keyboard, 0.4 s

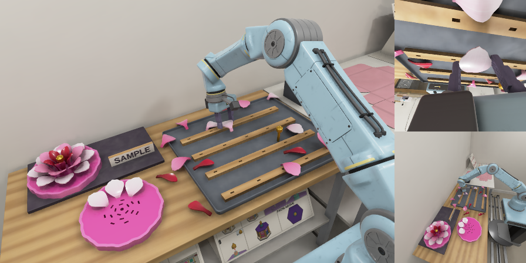R 40 545 781, 10 97 -22, 69 9 72, 51. Base. Camera 615, -5 59 81, 100 8 0

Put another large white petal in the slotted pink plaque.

> a2 r6 s2 q1 x10
